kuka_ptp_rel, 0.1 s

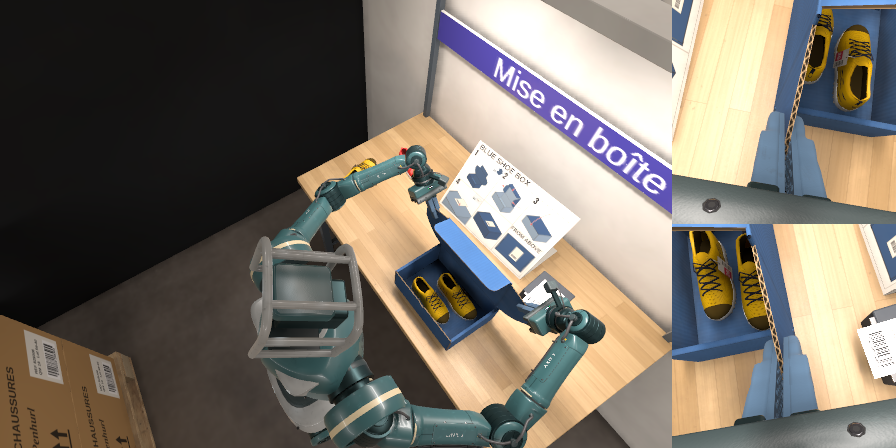R joints 68 34 -41 67 -89 98 -64, 575 -194 251, 1 59 -81, 100 2 3, 2. L joints 67 36 -43 72 -88 95 -59, 566 186 248, 3 -58 -81, -100 -1 -3, 2. Torso joints 422. Base. Camera 27 -309 1352, 19 49 -85, 86 -50 -10

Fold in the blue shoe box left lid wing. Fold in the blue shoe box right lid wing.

R: PTP_REL {A1 -1.30, A2 1.37, A3 0.49, A4 3.38, A5 -0.21, A6 -1.49, A7 3.49}
R: GRIP(0.2)
L: PTP_REL {A1 -1.27, A2 1.33, A3 0.60, A4 2.94, A5 -0.13, A6 -1.53, A7 2.72}
L: GRIP(0.1)
